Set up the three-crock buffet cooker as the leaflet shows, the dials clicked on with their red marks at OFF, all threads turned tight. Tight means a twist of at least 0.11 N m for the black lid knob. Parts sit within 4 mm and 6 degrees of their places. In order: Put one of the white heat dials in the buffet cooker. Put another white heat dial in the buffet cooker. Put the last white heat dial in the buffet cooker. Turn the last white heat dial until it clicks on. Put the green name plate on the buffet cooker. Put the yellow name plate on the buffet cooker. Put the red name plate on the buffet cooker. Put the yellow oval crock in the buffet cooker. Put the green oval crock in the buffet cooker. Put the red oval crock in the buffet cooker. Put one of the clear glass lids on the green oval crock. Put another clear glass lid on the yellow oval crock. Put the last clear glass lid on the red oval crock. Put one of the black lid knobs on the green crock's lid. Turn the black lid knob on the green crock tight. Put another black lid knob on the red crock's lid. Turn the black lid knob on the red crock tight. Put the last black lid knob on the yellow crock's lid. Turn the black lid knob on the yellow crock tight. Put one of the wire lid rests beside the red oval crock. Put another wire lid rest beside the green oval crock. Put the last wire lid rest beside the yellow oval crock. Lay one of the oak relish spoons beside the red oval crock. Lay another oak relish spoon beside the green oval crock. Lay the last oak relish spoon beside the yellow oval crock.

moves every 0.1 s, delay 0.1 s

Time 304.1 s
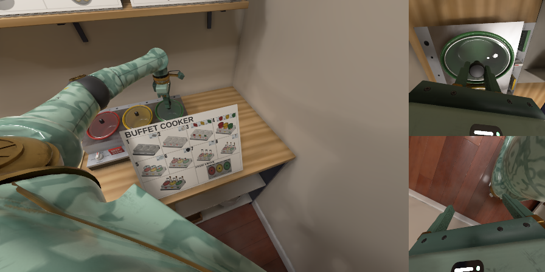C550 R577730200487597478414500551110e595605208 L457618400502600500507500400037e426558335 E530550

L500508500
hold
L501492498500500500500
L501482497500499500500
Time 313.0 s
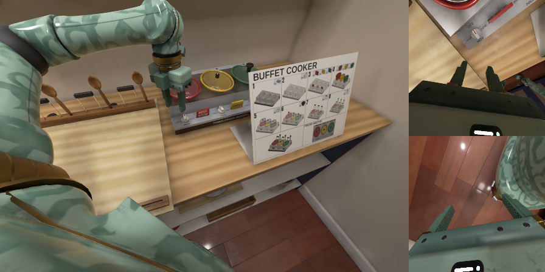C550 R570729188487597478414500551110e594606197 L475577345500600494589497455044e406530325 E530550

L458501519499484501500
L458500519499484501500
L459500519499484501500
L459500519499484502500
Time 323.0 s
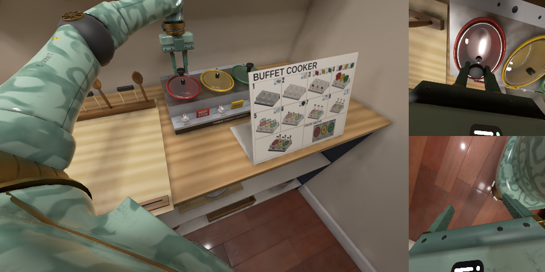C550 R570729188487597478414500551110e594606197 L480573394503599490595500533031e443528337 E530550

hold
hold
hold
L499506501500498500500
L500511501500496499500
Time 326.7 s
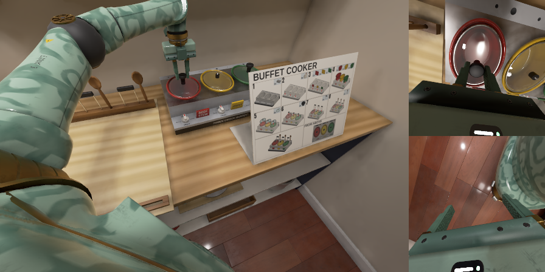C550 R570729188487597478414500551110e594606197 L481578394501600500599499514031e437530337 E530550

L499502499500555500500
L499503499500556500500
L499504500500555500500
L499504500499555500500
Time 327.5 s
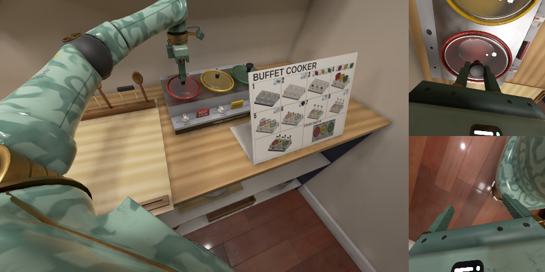C550 R570729189487597478414500551110e593606198 L481578394502600500507500400031e437537337 E530550

L499505500500556501500
L499505500500555501500e500505500
L499505501500555501500e501506500
L499505501500555500500
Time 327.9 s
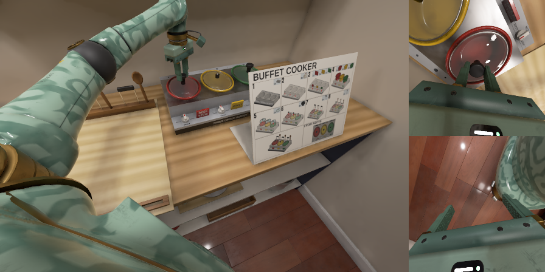C550 R570729189487597478414500551110e594606198 L481578394502600500431501428031e438540338 E530550

L499505501500555500500
L499505501500556501500
L500505501500555500500
L500505501500555500500
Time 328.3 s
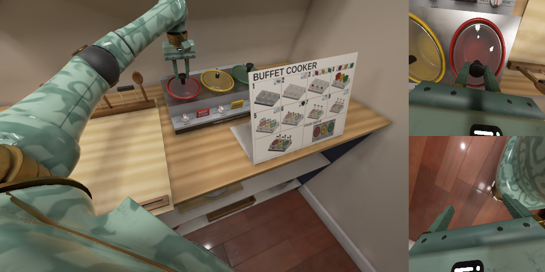C550 R570729189487597478414500551110e594606198 L481578394502600500400502501031e439543338 E530550

L500505501500556501500
L500505500500555500500
L501505500500555500500
L501505500500556501500
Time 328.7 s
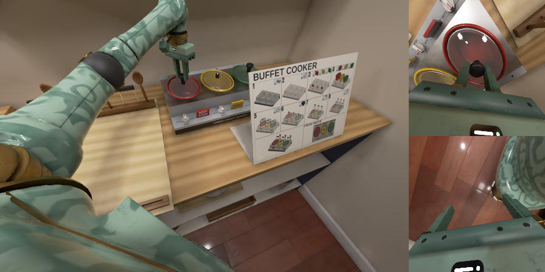C550 R570729188487597478414500551110e594606198 L480578394502600500433501575031e441546338 E530550

L501505500500552500500
L501505500500532500500
L501505500500512500500
hold
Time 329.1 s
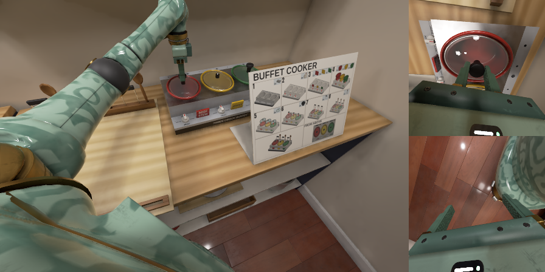C550 R570729188487597478414500551110e594606198 L480578394501600500487500599031e442548337 E530550

hold
L502505499500500500513
hold
L501503500
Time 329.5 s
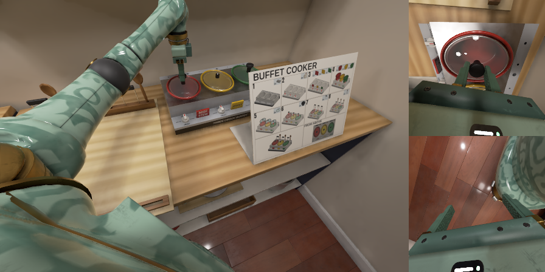C550 R570729188487597478414500551110e594606197 L481579394501600500488500599044e442549337 E530550

hold
L499499499500496500500
L500499500500476500500
L500498500500456500500
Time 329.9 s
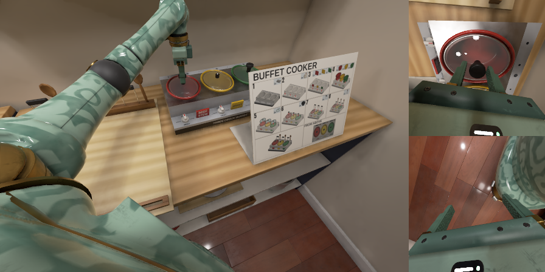C550 R570729188487597478414500551110e594606197 L481579394501600500481501598044e442548337 E530550

L499498500500447500500
L499498500501445500500
L500498499500444500500
L500498499500444500500
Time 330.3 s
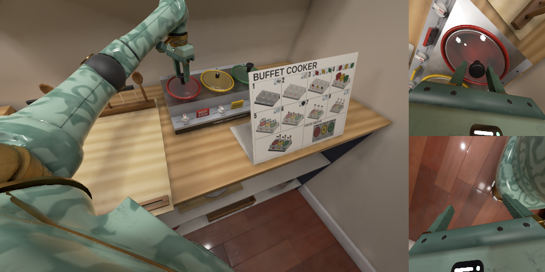C550 R570729188487597478414500551110e594606197 L481579394501600500417501556044e440545337 E530550

L499498500500444500500
L499498500500445500500
L499498500500445500500
L500499500500445500500
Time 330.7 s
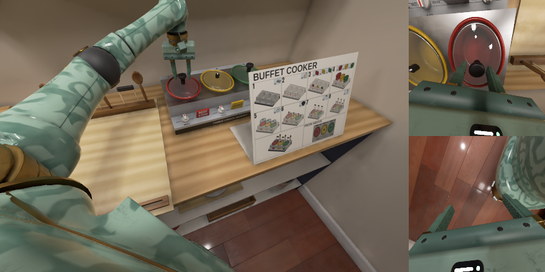C550 R570729188487597478414500551110e594606197 L480578394501600500403501475044e438541337 E530550

L500499500500445500500
L500500499500445500500
L500499499500445500500
L500499500500444500500
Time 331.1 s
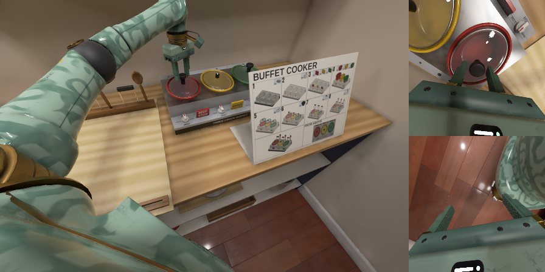C550 R570729188487597478414500551110e594606197 L481578394501600500453500412044e437538337 E530550

L499499500500445500500
L499500500500444500500
L500500499500444500500
L500499499500444500500
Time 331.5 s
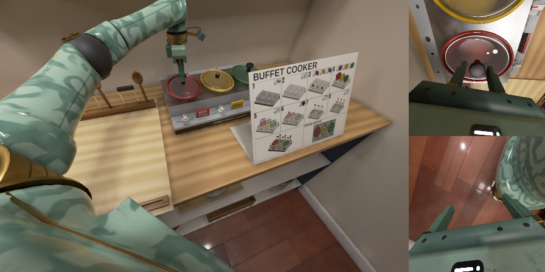C550 R570729188487597478414500551110e594606197 L480578394501600500534499406044e437535337 E530550

L499499500500445500500
L499499500500445500500e500488499
L500499500500444500500
L500499499501445499500
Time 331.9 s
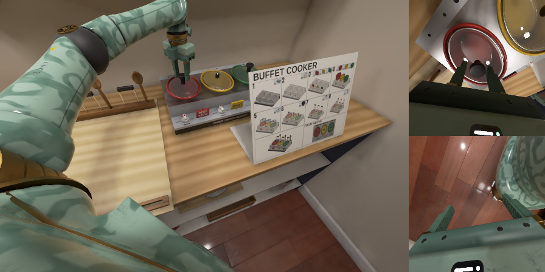C550 R570729188487597478414500551110e593606198 L480579394501600500592499461044e437531337 E530550

L500500499501444499500
L499499500500444500500
L500498500500445500500
L500499500500445500500
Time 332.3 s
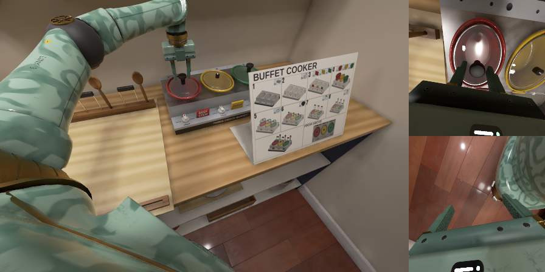C550 R570729188487597478414500551110e593606198 L480579394501600500591499542044e436528336 E530550

L500500499500445499500
L500500500500448499500
L500499500500468500500
hold
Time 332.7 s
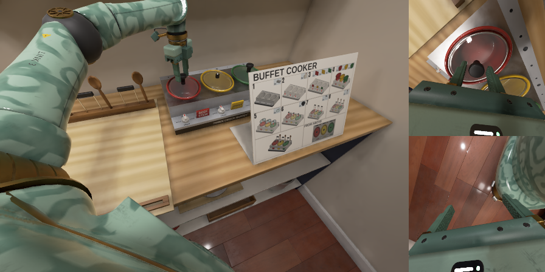C550 R570729188487597478414500551110e594606198 L480579394501600500536500593044e437525336 E530550

hold
L499499499500500500500
hold
hold
